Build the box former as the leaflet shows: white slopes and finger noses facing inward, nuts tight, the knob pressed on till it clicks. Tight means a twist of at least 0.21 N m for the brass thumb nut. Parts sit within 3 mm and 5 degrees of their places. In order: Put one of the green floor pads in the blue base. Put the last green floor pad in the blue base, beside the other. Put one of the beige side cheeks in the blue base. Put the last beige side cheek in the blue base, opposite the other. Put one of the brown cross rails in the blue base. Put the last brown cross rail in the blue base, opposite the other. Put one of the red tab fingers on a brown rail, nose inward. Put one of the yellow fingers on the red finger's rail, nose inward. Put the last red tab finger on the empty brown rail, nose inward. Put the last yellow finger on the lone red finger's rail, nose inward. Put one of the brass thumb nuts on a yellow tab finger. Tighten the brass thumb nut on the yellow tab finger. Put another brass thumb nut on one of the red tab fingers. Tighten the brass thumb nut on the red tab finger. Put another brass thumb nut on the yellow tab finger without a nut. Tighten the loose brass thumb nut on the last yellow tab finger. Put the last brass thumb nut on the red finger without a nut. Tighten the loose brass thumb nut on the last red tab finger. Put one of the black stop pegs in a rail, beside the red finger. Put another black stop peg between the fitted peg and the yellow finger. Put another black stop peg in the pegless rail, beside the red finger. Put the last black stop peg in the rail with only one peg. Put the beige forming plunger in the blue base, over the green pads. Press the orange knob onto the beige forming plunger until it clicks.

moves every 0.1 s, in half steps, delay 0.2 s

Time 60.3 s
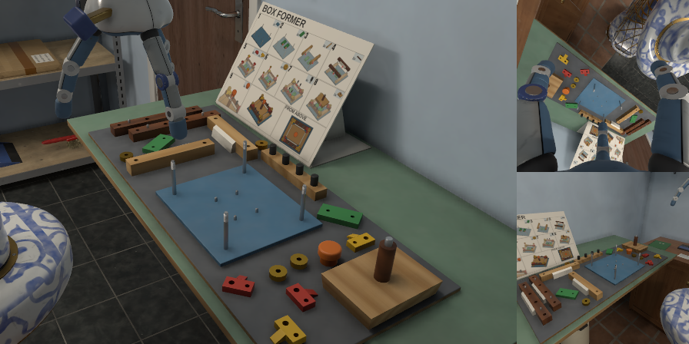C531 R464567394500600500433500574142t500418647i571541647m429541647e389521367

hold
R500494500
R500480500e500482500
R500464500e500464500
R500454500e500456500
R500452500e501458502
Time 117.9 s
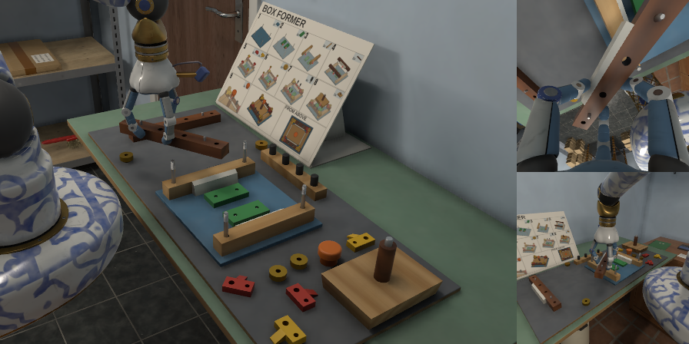C531 R455622484503600501449502414050t500471647i529519647m470519647e377536474

R545492416498542498500
R543494419498540498500
R540500427498536498500
R529512448500526498500
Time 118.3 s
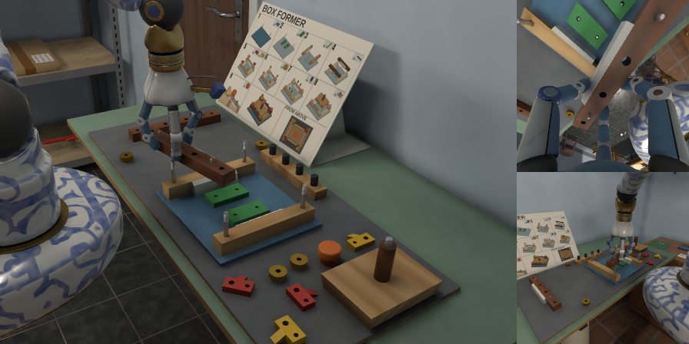C531 R464621468503600500427503431050t500471647i529519647m470519647e384534476

R517522471500514498500
R505516488
R502504496498502500500
R500498500498500500500
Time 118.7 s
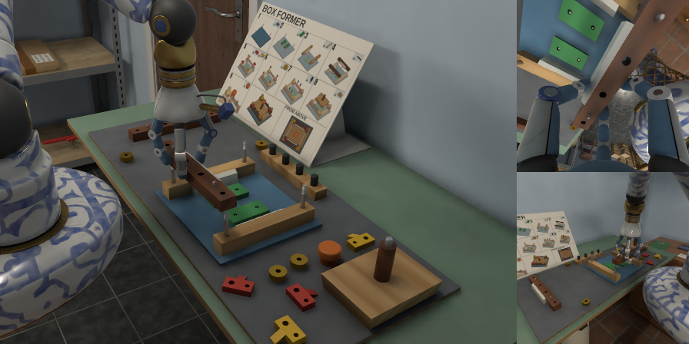C531 R470624458504600500417503444050t500471647i529519647m470519647e394534479

hold
hold
hold
hold
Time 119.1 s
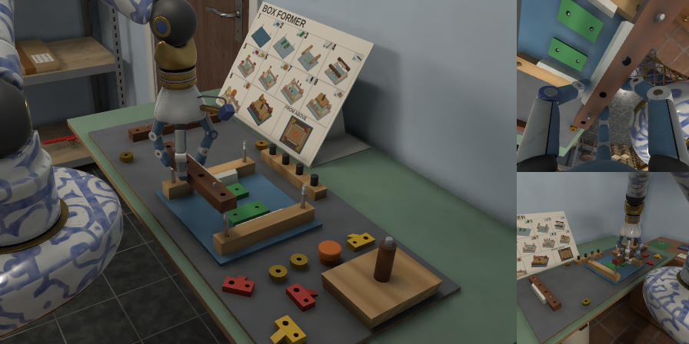C531 R470624458504600499417503444050t500471647i529519647m470519647e393534479

hold
R504504502500500498500
R508508503500500496500
R508506503
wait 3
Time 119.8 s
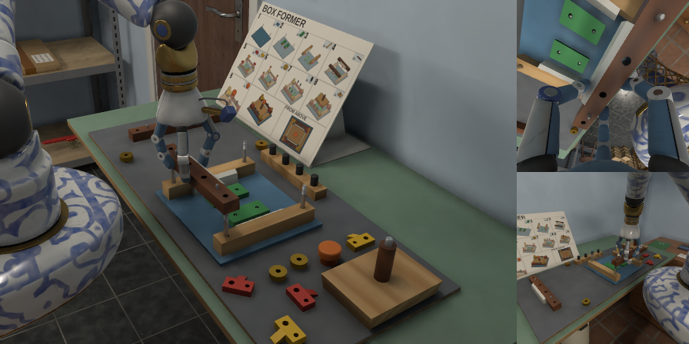C531 R471625459506600500417504444050t500471647i529519647m470519647e394535480

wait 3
R500500500
R498502500
R498504498502502500500e502506504
R500506498
R500510500500500500500
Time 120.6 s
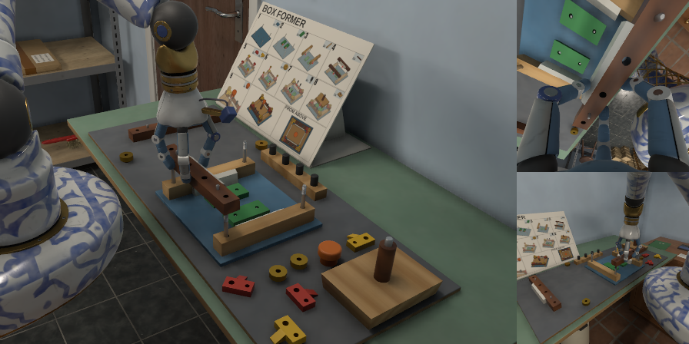C531 R471626459506600500417505445050t500471647i529519647m470519647e394535480

R500514500
R500518500
R500520500
R498522500
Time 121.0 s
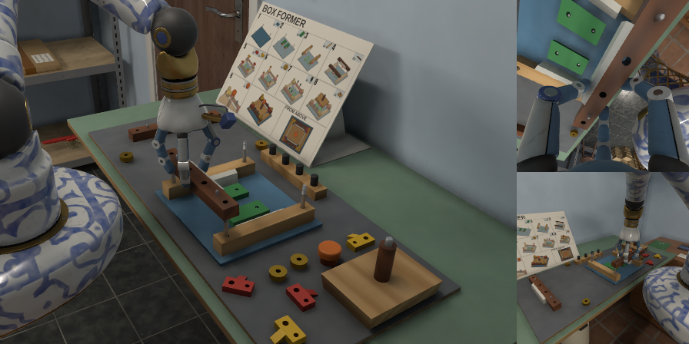C531 R471629459505600500417505445050t500471647i529519647m470519647e395536481

R498526500
R502528500500500504500
R504528500501500508500
R504524500501500506500
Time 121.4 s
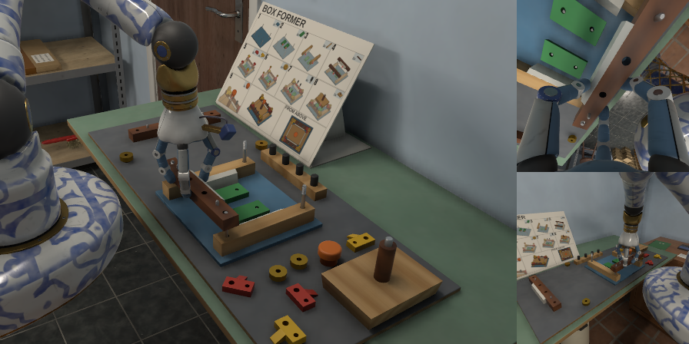C531 R471634459505600500417504445050t500471647i529519647m470519647e397538482

R500518498
R500508500500500500500t500504499i500496500
R500502500t500507497i500495499
Rt500509497i500493499
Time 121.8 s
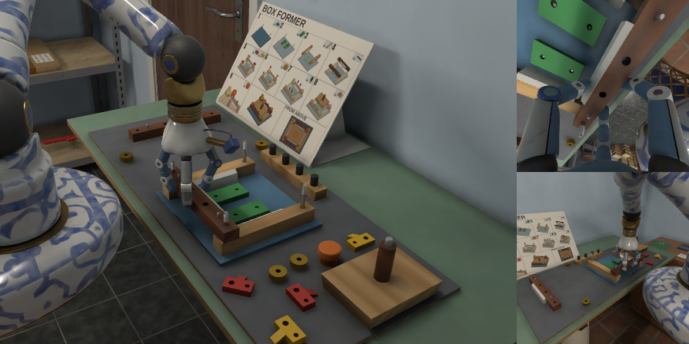C531 R471639459501600501417501445050t500471647i529519647m470519647e403539484

Rt500514495i500491498m505489497
Rt500512497i498495499m504494499
Rt500504499i500498500m501498500
Rt500499500i500501500m499500500
Rt500498500i501500500
Rt500497500i502500500m498500500
Rt500497500i503501500m497500500
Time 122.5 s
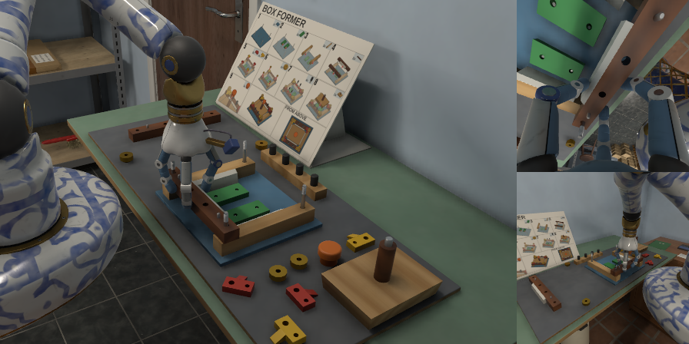C531 R471639459501600501417501445054t500468648i530520647m470520647e403540484

Rt500493500i506502500m494502500
Rt500493500i508502500m493502500
Rt500495499i505501500m493501499
Rt500499499i501500500m497500500
Ri498499500m501499500
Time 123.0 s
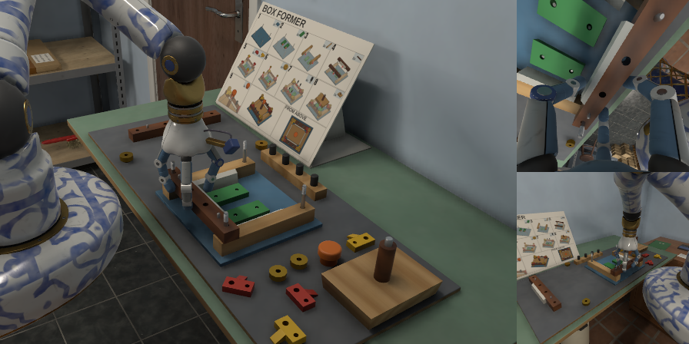C531 R471639459501600501417501445066t500461648i536522647m464522647e403540484

Ri497498500m503498500
R498496498m503498500
R498480500
R500460502500498500500
R499444512500494500500e473482486
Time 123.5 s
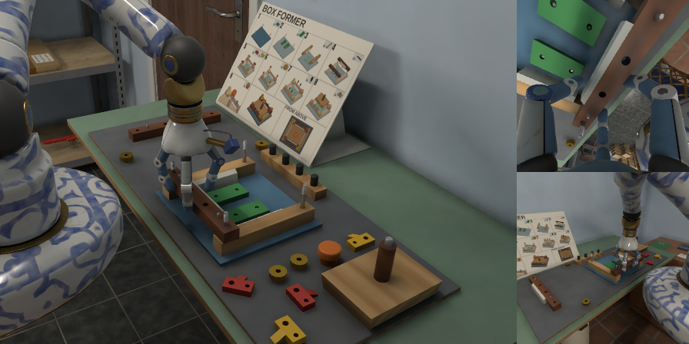C531 R471638459501600501417501445064t500460647i535520647m465520647e402539484

R498436524500488502500m501500500e465484485
R492450542500480502500e465486483
R489470555500472500500
R486488573500464500500
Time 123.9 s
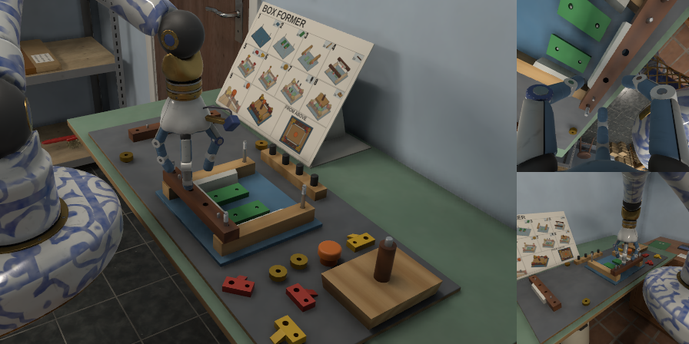C531 R470626462501600501420501439064t500460647i535520647m465520647e395535480

R484502587500458500500
R484510593500454500500
R482514593500454500500e485514507
R482516593500454500500e491518509
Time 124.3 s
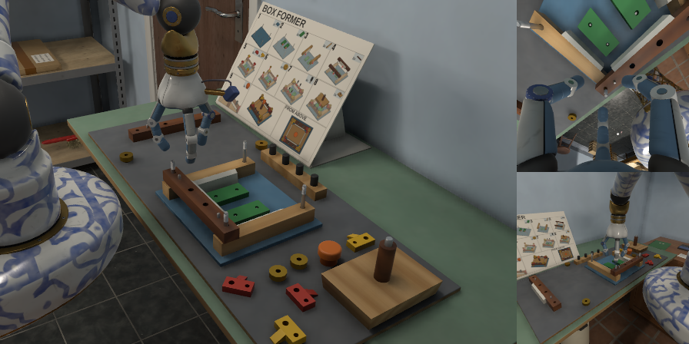C531 R467625479501600500441501420063t500460647i535520647m466520647e389535479

R482516593502454500500e495516510
R484516595502454500500
R482516595502454500500
R482516595502454500500
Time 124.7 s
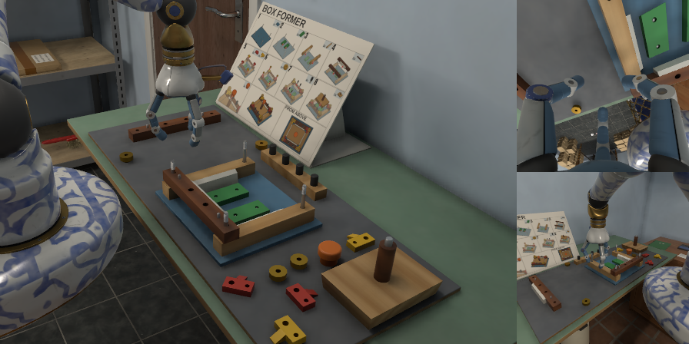C531 R463628497501600500467500405063t500460647i534520647m466520647e387538480

R484516593502454500500
R484516593502454500500e512528519
R482516593502454500500e514530519
R482516595502454500500e520534522
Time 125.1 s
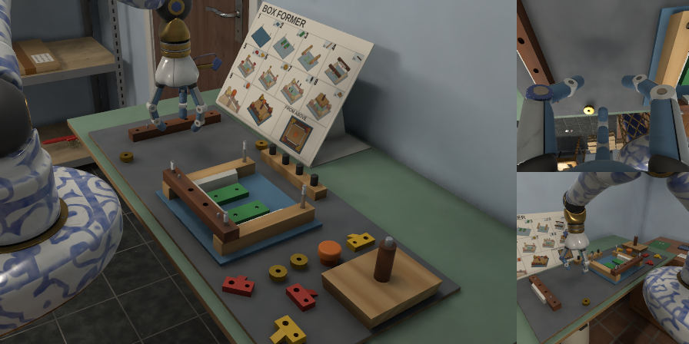C531 R458632519501600499506499400063t500460647i534520647m466520647e389544485

R484516593502454500500
R484520587502456500500
R485522581502460502500
R489524557504472502500
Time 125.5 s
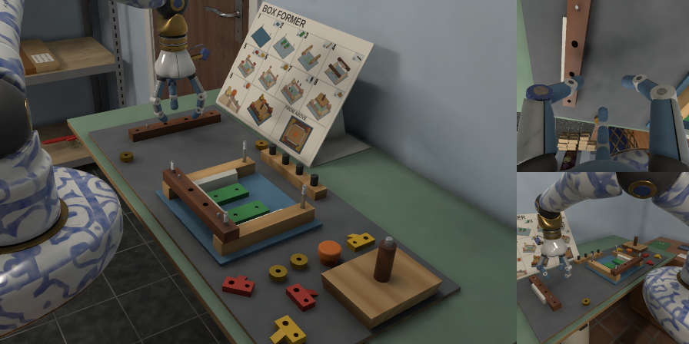C531 R454635537501600499535499406063t500460647i535520647m466520647e393550488

R495526534504484500500
R499516514
hold
hold
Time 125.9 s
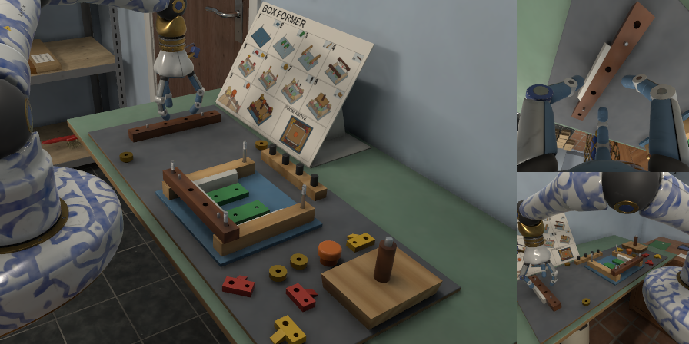C531 R451640550500600499555499416063t500460647i535520647m466520647e398557492

hold
hold
hold
hold
hold
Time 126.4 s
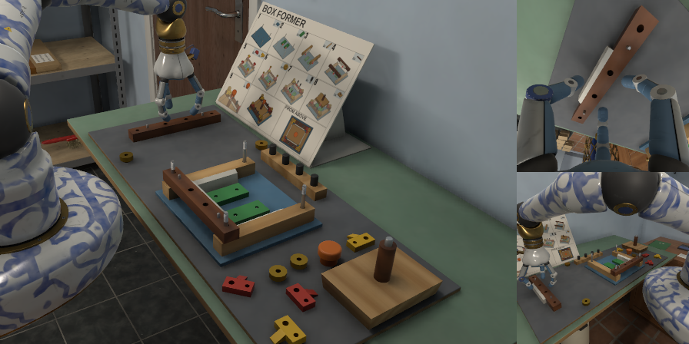C531 R451641550500600500555500417063t500460647i535520647m466520647e398557492

R500510498
R500520496500502500500
R502528496
R502530498e497520506
R500528498
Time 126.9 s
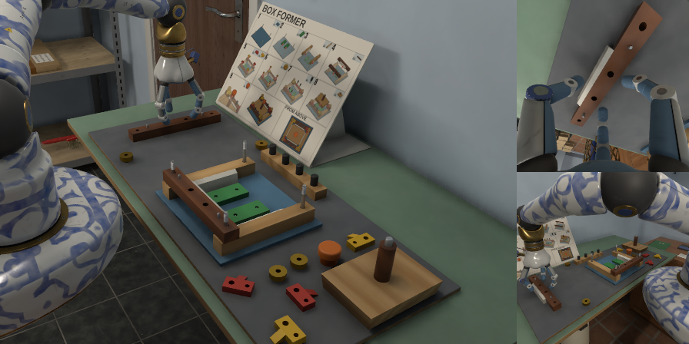C531 R451644550500600500555500416063t500460647i535520647m466520647e398558492

R500522500
R500512500
R500504500
hold
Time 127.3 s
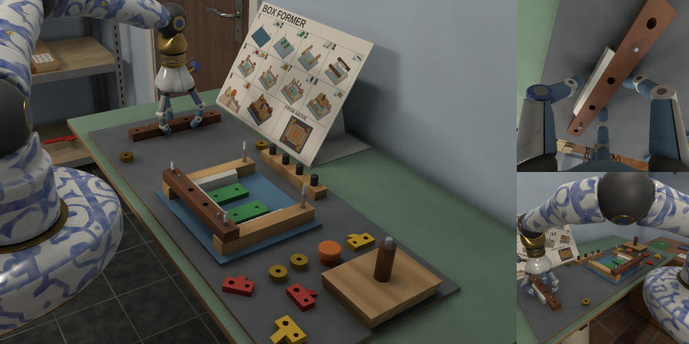C531 R452650550500600500555500416063t500460647i534520647m466520647e398561493

hold
Rt500510500i495497500m505497500
Rt500511500
Ri495497500
Rt500507499i494496499m505497499
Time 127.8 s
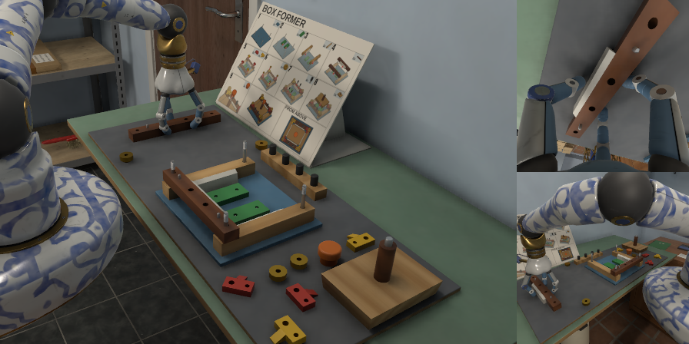C531 R452650550500600500555500416055t500467647i532519647m468519647e398561493

Rt500510498i493494498m505495499
Rt500513498i493493498m506493499
Rt500515497i494492498m505492499
Rt500518495i496491498m504491498
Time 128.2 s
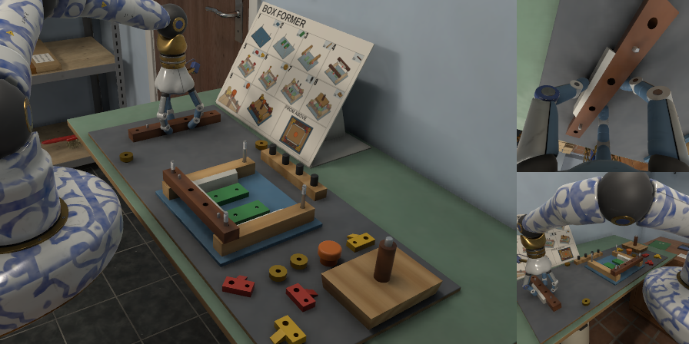C531 R451650550500600500555500416050t500469648i528518647m471518647e398561493

Rt500519493i498489498
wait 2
R505480494500498500500
R511462487500492500500
R525452466500480500500
R541452447498468500500
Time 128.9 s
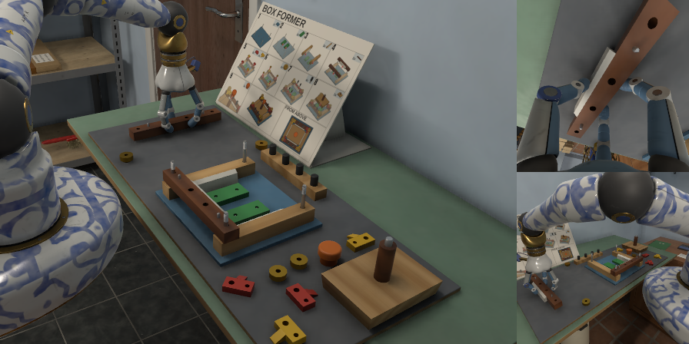C531 R452647549500600501556501417049t500470648i528518647m472519647e398560493

R552456434498460502500e515454483
R557462427500456502500e521456484
R557466425500454502500
R557468425498454502500
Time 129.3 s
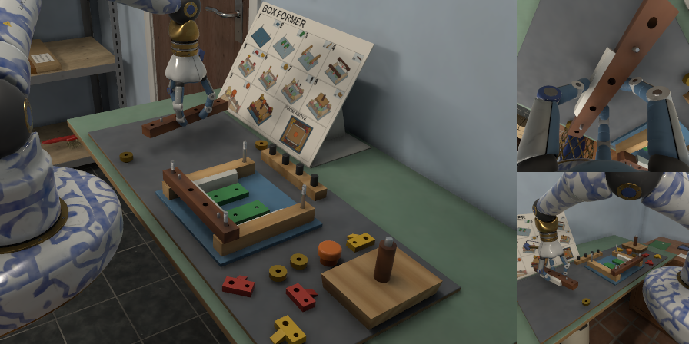C531 R462637537499600501575501433049t500470648i528518647m472519647e400550490

R559468425498454500500
R557468427500454500500e536460477
R557468427500456502500e538464477
R559468427500456502500e544466476
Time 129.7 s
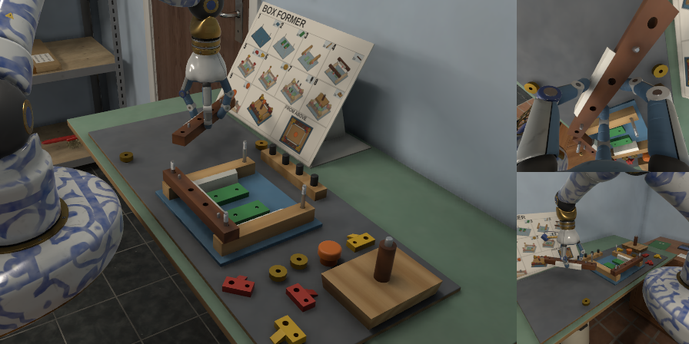C531 R474630521499600501593502463049t500470648i528518647m472519647e407540485

R559470427500454502500
R557474425500454500500
R559480423500452500500
R559488425500454502500e552482474
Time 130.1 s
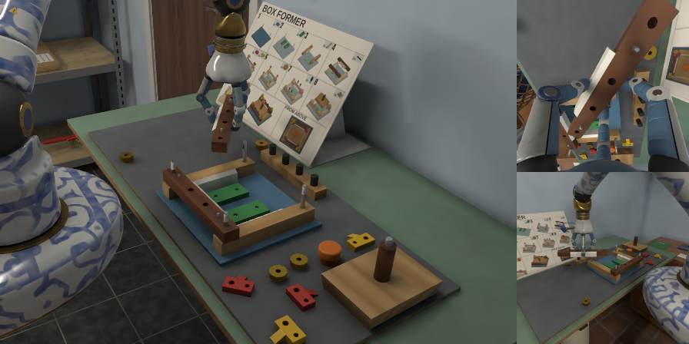C531 R487624505497600502600503496049t500470648i528518647m472519647e416532479

R561490425500454502500e552488474
R559492425502454500500e553490472
R557496427502454500500
R550502434500458500500
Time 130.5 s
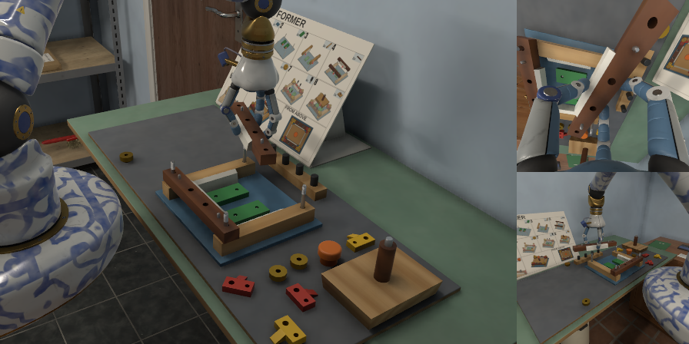C531 R500621489496600502595503531049t500470648i528518647m472519647e428527473

R536514455500472500500
R520522476500484500500
R507516491
hold
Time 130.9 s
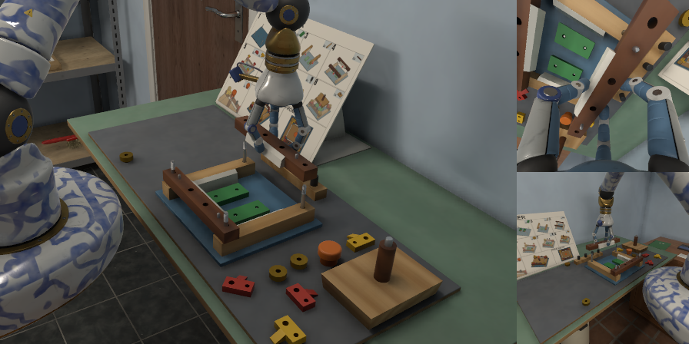C531 R510624476495600502583503556049t500470648i528518647m472519647e440527467

hold
hold
hold
hold
hold
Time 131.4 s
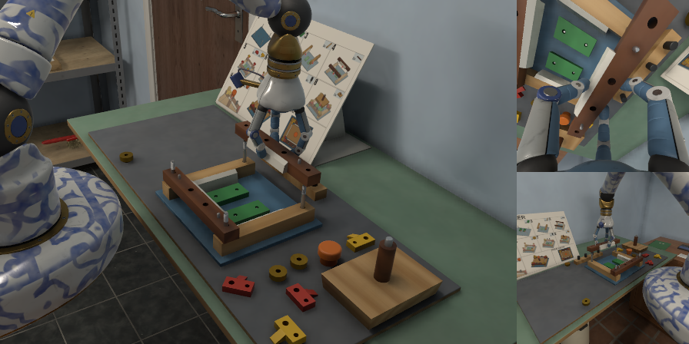C531 R510625476495600501583503556049t500470648i528518647m472519647e440527467

R498504498498502502500
R496508498498504504500
R498510498498502504500
R500510498
R500512500
R500514500
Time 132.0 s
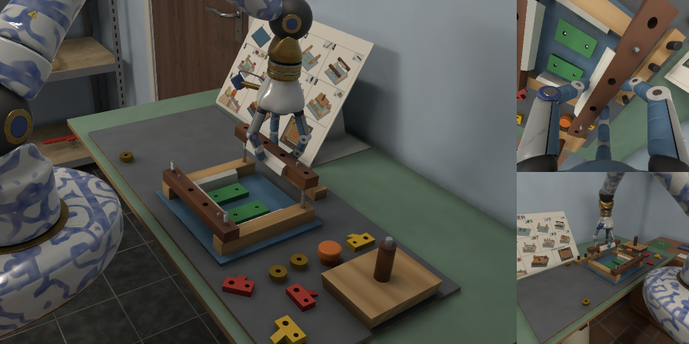C531 R510626476493600500584506555049t500470648i528518647m472519647e441528468

R500518498
R500522498
R500524500
R500524500e503514512
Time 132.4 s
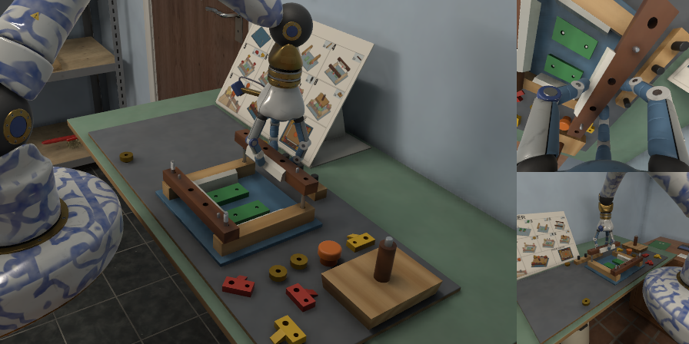C531 R510630476493600500584506555049t500470648i528518647m472519647e442530469

R498528500501500494500
R496532502499500490500
R496526500499500492500
R500516500500500496500
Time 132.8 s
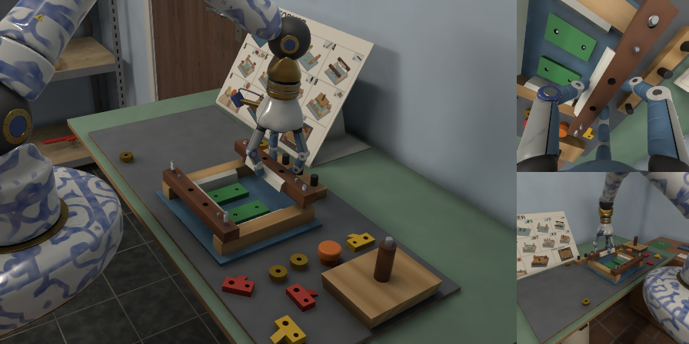C531 R510636476495600500584504555049t500470648i528518647m472519647e442532471

R500508500
hold
hold
R500502500t500501499i501499500m499499500
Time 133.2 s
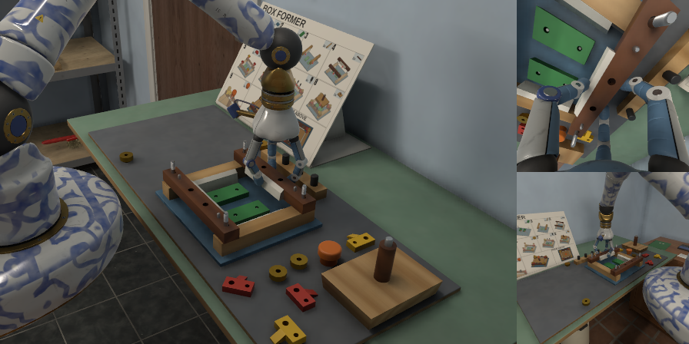C531 R509640476498600500584501554049t500470648i528518647m472519647e442533472

Rt500499500i499500500m501500500
Ri501500500m499500500
Rt500499500i502500500m498500500
Rt500499500i503501500m497501500
Rt500498500i503501500m497501500
Rt500491499i507502500m493502500
Rt500493499m494501500
Rt500496499i504500500m496499500
